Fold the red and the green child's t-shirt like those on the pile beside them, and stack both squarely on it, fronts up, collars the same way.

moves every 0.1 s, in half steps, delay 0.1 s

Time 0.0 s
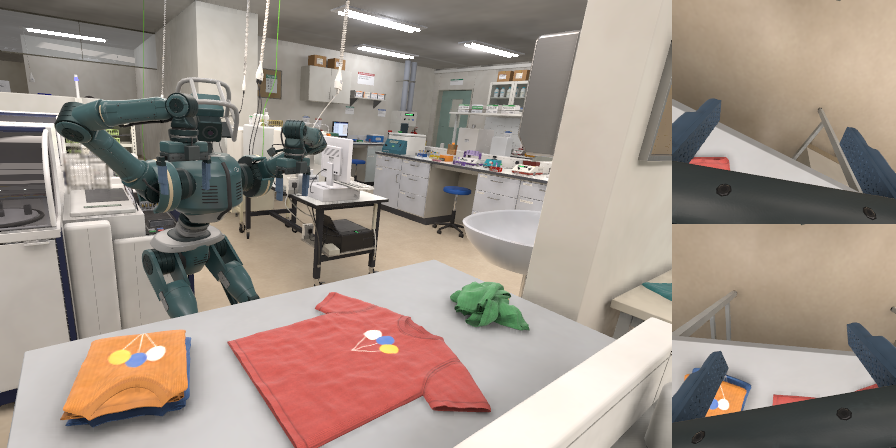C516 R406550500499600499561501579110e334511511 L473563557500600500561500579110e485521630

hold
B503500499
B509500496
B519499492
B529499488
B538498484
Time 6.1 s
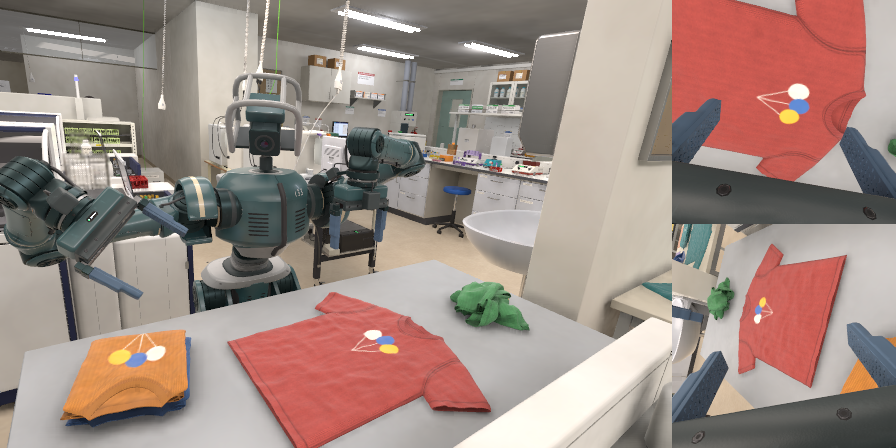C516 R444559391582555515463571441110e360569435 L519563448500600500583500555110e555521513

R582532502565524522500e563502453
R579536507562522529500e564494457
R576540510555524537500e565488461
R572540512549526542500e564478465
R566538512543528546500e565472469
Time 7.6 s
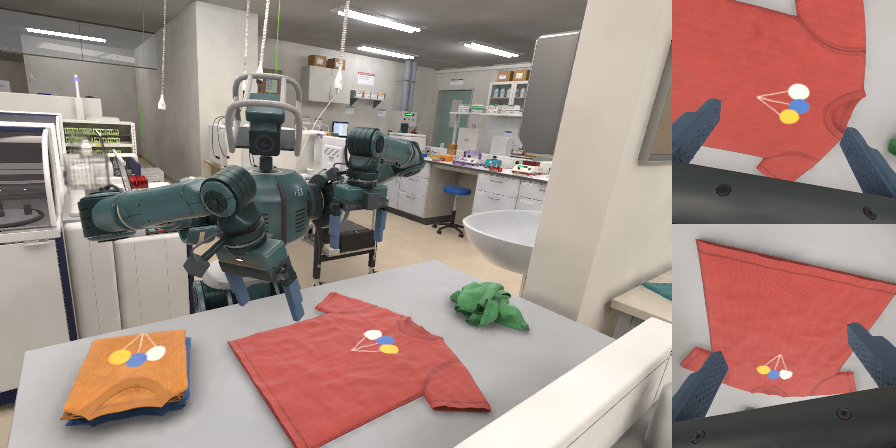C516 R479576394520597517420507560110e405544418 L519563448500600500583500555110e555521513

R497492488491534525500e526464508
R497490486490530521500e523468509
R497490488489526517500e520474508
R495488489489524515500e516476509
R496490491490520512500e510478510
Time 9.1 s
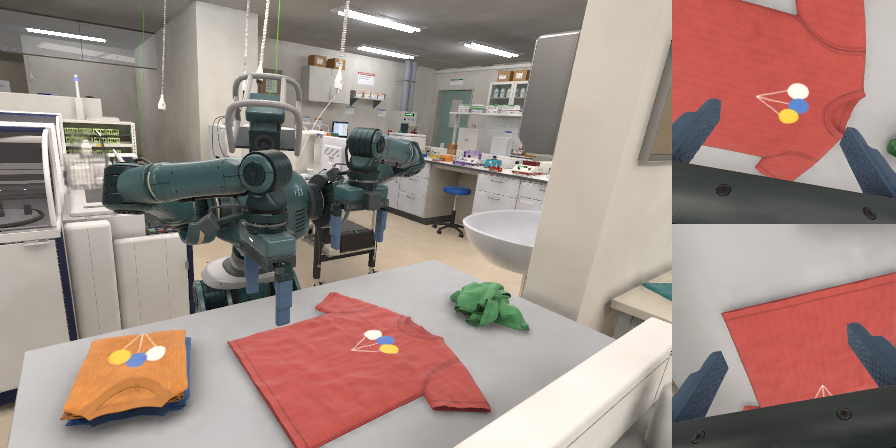C516 R478573389500600500446500584106e412534422 L521564448500600500580500559106e555521513

R507516494500500500496 L532512495500480500493
R509518494 L538516494500476500500
R510520492500498500496 L541520493500472500496
R510522492 L543522490500470500500
R508524492500500500496 L543522490500470500496
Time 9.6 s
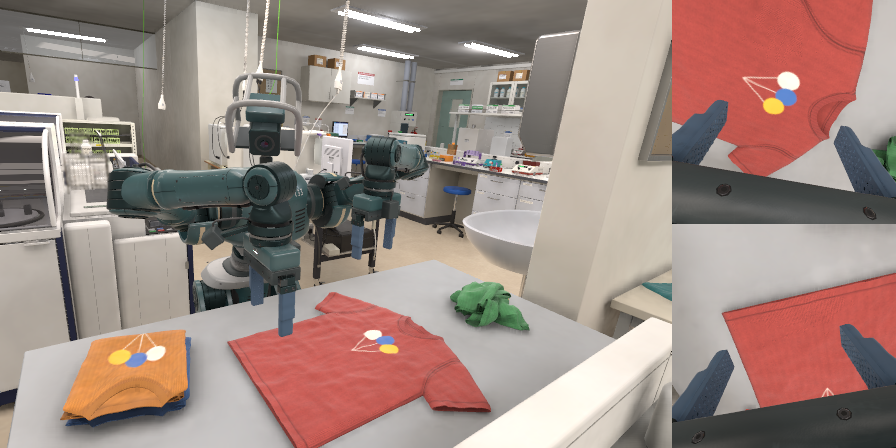C516 R481578387500600500445500583094e415536421 L532569445500600500564500577095e558524515

R506524492 L541522491500470500500
R509524494500500500496 L539524491500470500496
R509524494 L537526492500472500500
R507524494500500502497 L539526493500472498496
R507524494 L537526492500470498500
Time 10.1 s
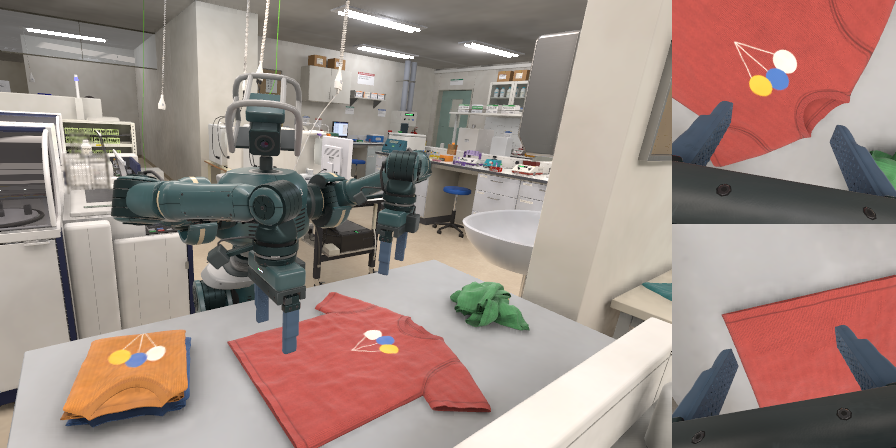C516 R482584385500600500445499584087e417539420 L541575444500600500543500590087e561527515

R509524494500500500496 L535528492498470500496
R507524494 L535530492500472500500
R507524494500500500496 L535528492500472500496e504508499
R507526494 L533528491500470500500e502506498
R507526496500500500495 L533530491500470500496
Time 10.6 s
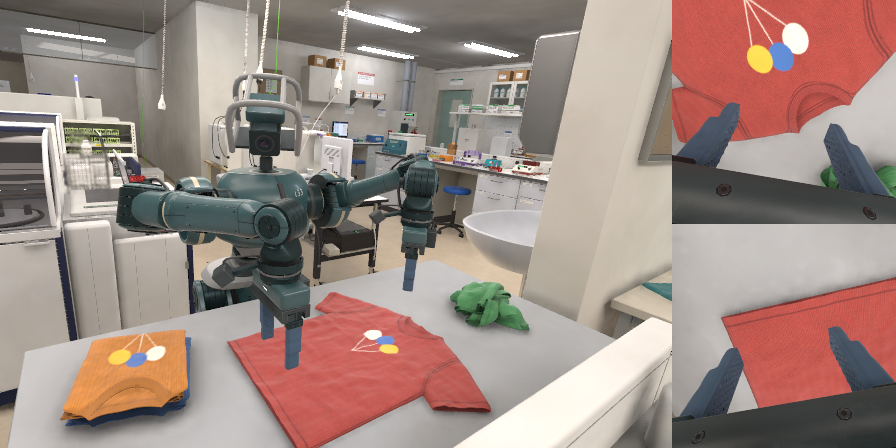C516 R485591384499600501445499584075e419542419 L551583441500600500514500599075e563530515

R505526497 L533532491500472500500
R505526497500500500495 L531534491500472500495
R505528497 L529534491500470500500
R507528496500500500496 L529536491500470500495
R505528495 L529538491500470498500
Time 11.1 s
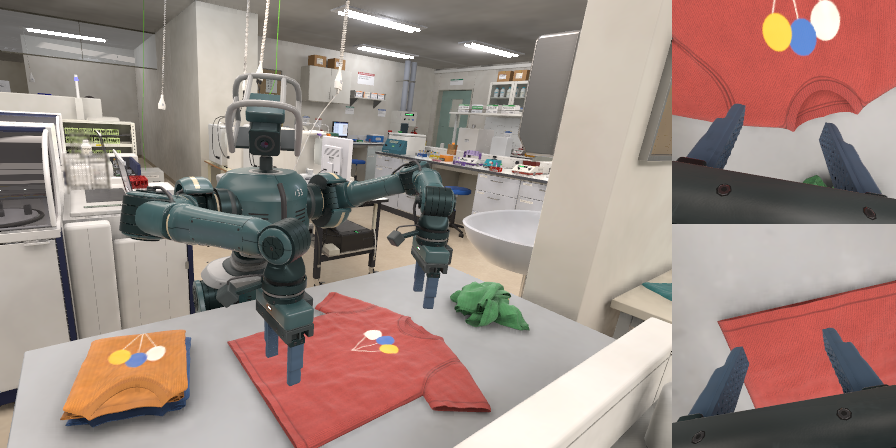C516 R486598383499600501445499584065e421545419 L559592439500600501489499599065e564535514

R505530497500500498495 L529540491500472498496
R505530497 L527540492498472500500
R503528497500500500495 L527542492498470500495
R505530497 L527542492500470500500
R505530497500500500497 L525542492500472500496
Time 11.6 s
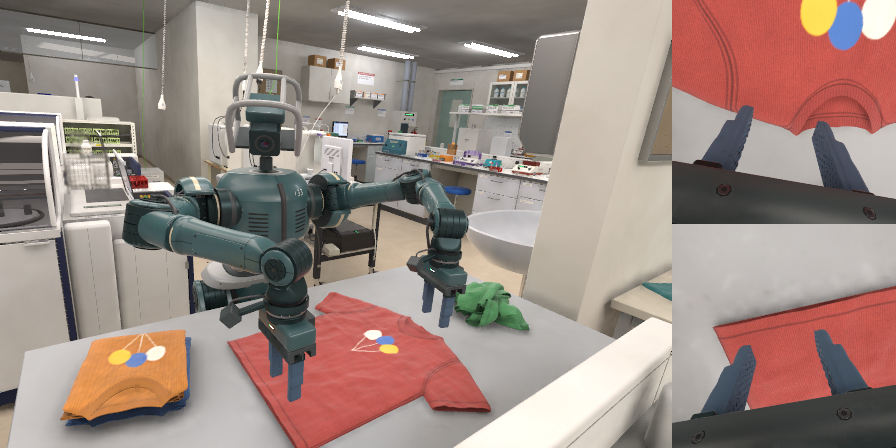C516 R487606382500600501445499584055e422549418 L566603437500600500463500593056e565540511

R504528499 L521540491500474500500
R504524499 L519536494500478500500
R502518500 L513526495500484500500
R502512500 L510518498500488500500
L506510499
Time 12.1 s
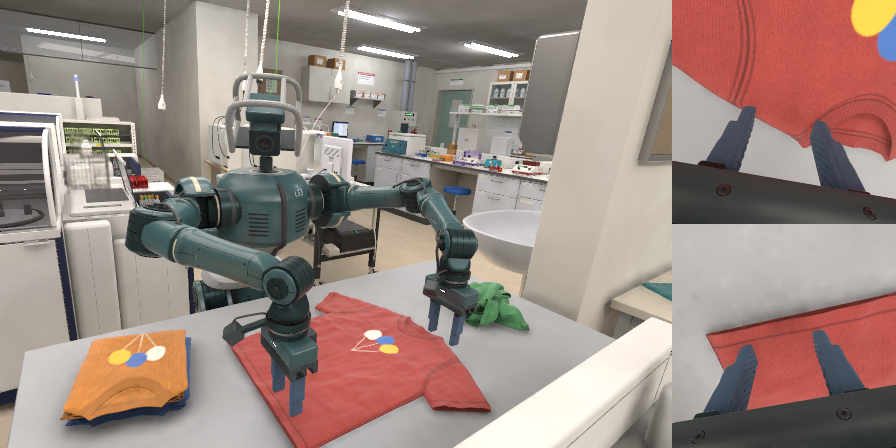C516 R488611382500600500445499584052e423552418 L571611435500600500446500584052e565545509

R500502500500500500497 L502504500
hold
R500500500
hold
hold
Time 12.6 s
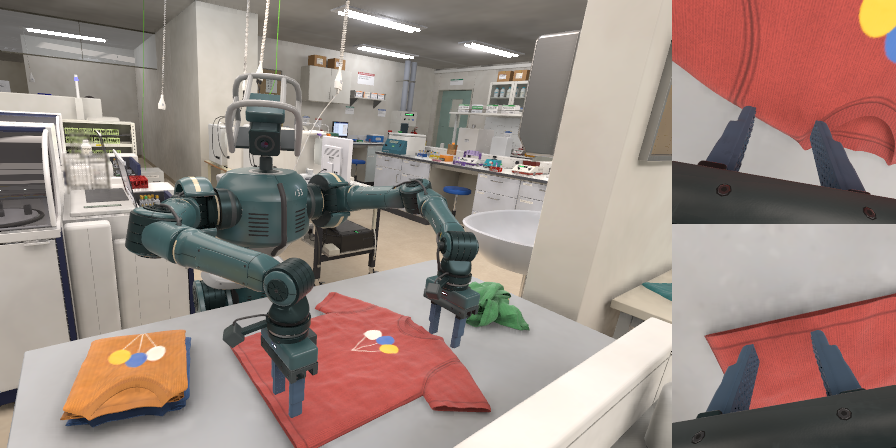C516 R488612382500600500445499584049e423552418 L571612435500600500446500584052e565546509

R502508500 L498508498
R504514499 L496514499
R504518499 L496518499500500498500
R503518497 L498518498
R503518497 L498518500
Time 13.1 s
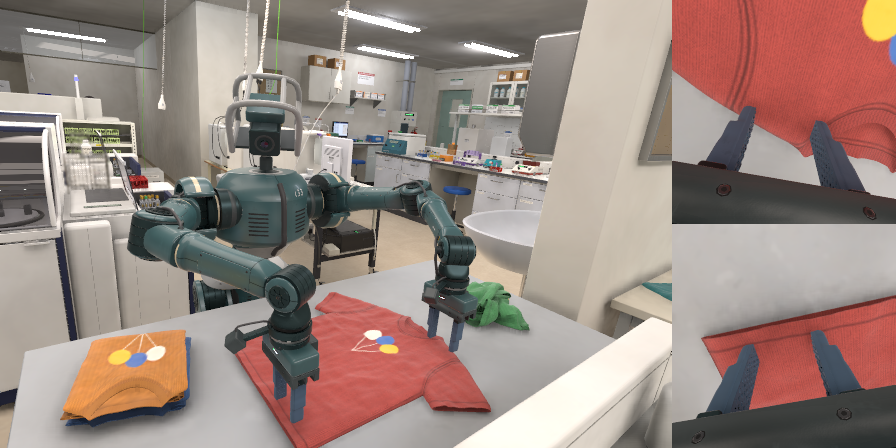C516 R489615381500600501445499584049e424554418 L570615435501600500446500584052e565547509

R504518499 L496518499
R502510500500502498500
hold
R500500498500500500500 L500500500
R500500500
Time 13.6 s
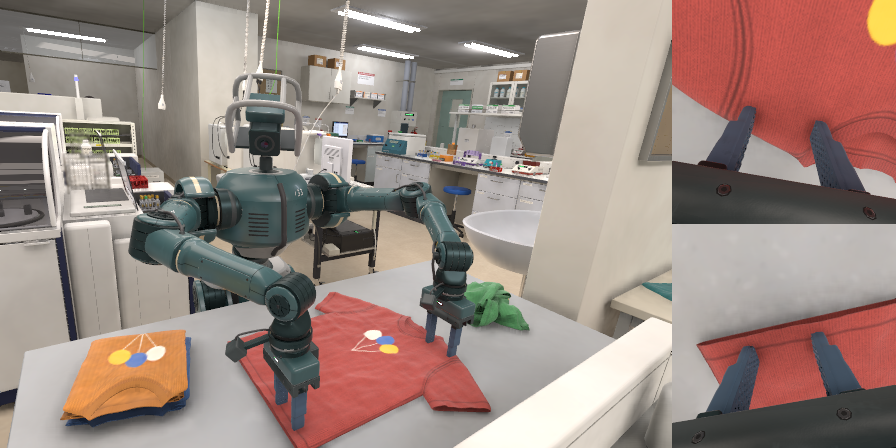C516 R490617381500600500446500584049e424555418 L569617435501600500446500584052e565548508

hold
hold
R500502500 L500502500
R500504500 L500506500
R500506500 L500508500
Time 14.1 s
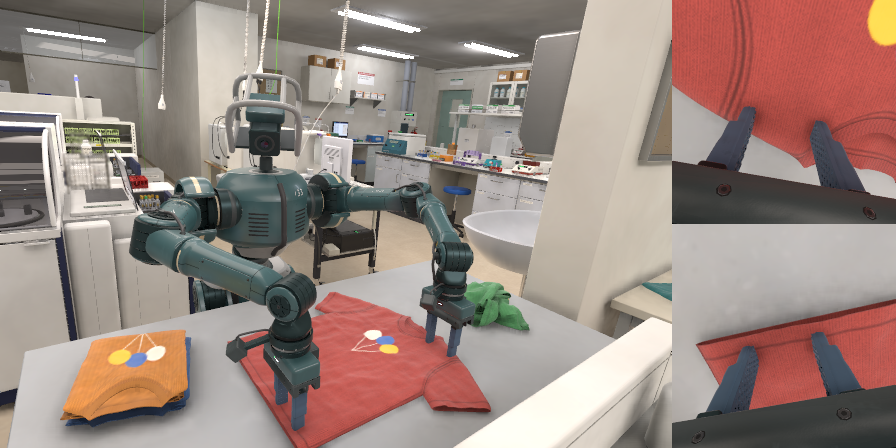C516 R490618381500600500445500584049e424555418 L569618435501600500446500584052e565548508

R500508500 L500506500
R500508500 L500506500
R500508500 L500506500500498500497
L502508500
L502508500500500500500
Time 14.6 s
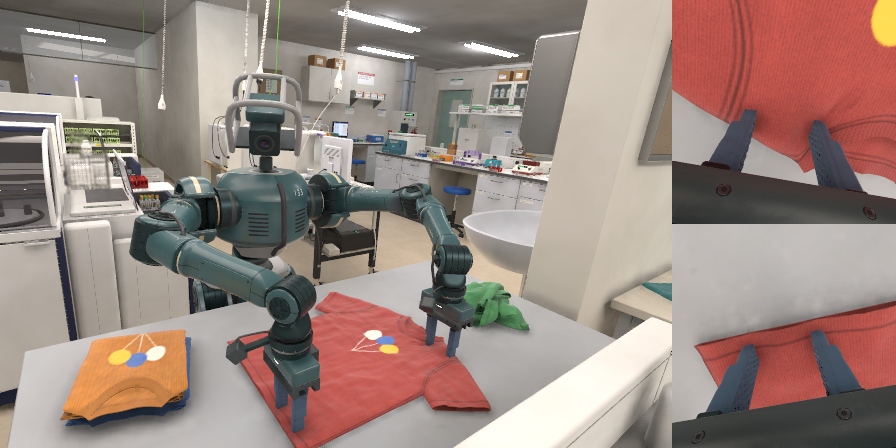C516 R490619381500600500445500584049e425556418 L569619435501600500445500583049e565549508

L500508500
R500508500500500500494 L500508500500500500495
hold
hold
hold
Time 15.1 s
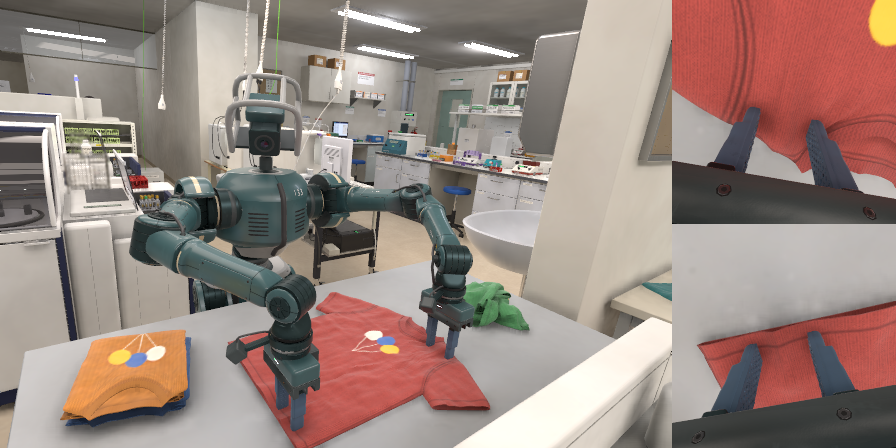C516 R490619381500600500445500584043e424556418 L569619435500600500445500584044e565549508

R500510498500500500495 L502508500500500500495
R500508498
hold
hold
R500508498500500500495 L502508500500500500494
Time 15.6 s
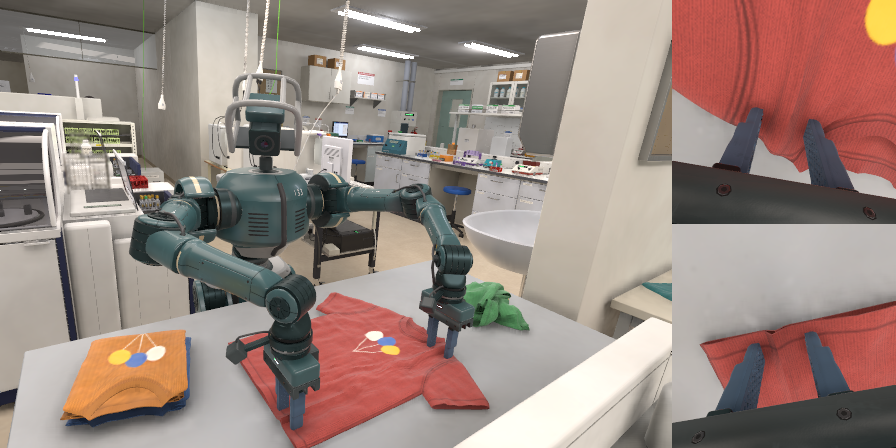C516 R490619381500600500445500584039e424556418 L569619435500600500445500584039e565549508

hold
hold
hold
R500510500500500500495 L502510500500500500495
hold
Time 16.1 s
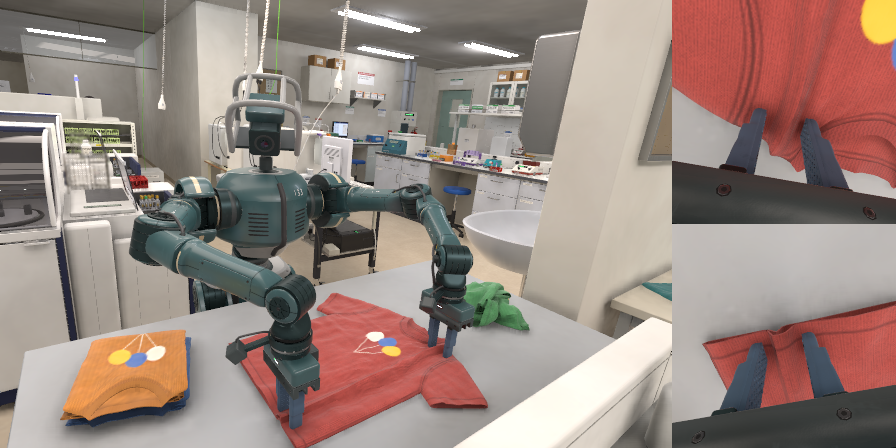C516 R490619381501600500445500584029e424556418 L569619435500600500445500584029e565549508

R500508500 L502508500
hold
R500508498500500502494 L502508500500500498495
hold
R500510500
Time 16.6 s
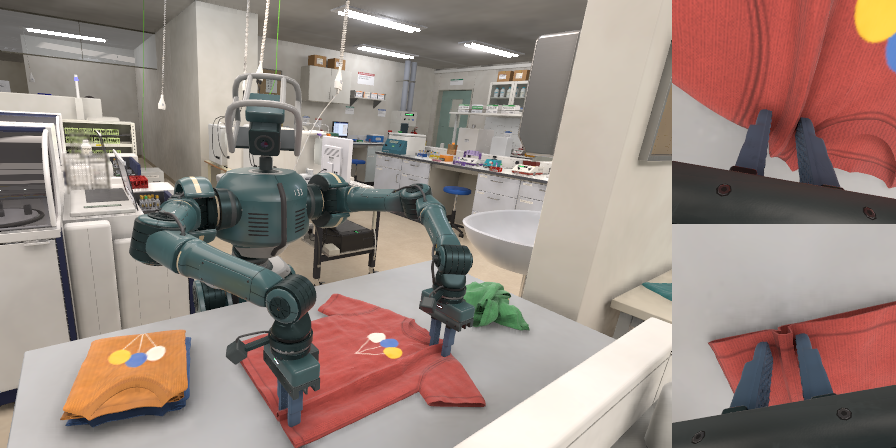C516 R490619381500600500445500584023e425556418 L569619435501600499445501584024e565549508

hold
R500508500500500500496 L502508500500500500495
hold
hold
L502510500
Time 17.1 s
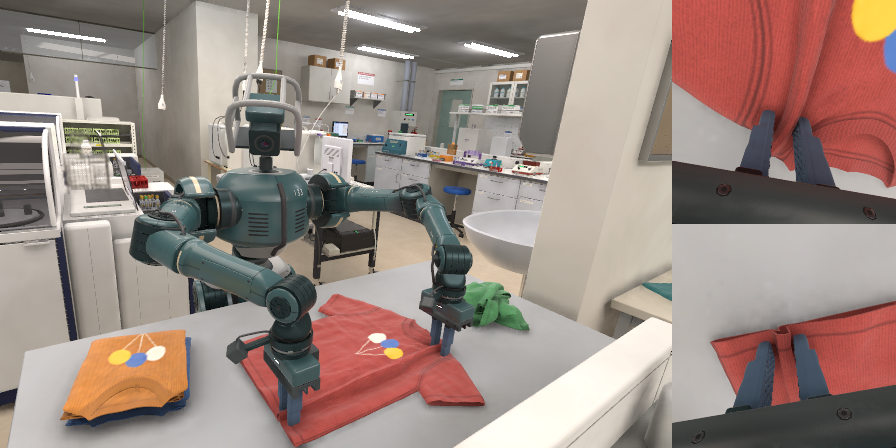C516 R490619381500600500445500584019e424555418 L569619435501600499445501584019e565549508

R500508498502500500494 L502510500502500500494
L502508500
R500510500 L500508500500500500500
hold
R500508500500500500496 L502510500500500500496
